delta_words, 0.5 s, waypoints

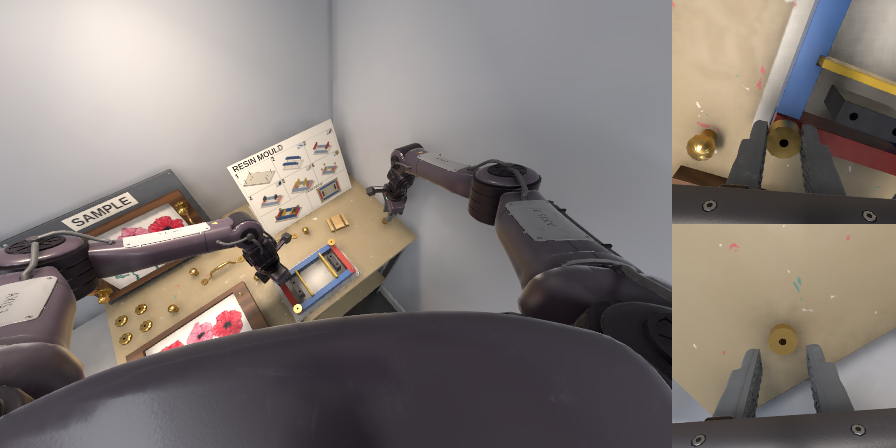R 201 728 485, 0 100 0, -13 0 99, 34. L -190 724 230, 0 100 0, 80 0 -60, 24. Base. Camera 790, 0 86 52, 100 0 0

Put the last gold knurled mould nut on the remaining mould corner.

R down 44 away 1 L down 1 tipaway 0 close 24 B500500500
